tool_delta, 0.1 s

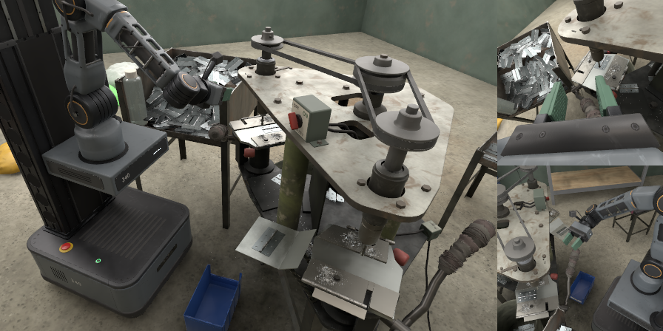R -74 415 958, 46 34 82, 84 11 -52, 46. Camera 1267, 2 59 81, 100 -3 0

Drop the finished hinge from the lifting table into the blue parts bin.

R492495521487485503460
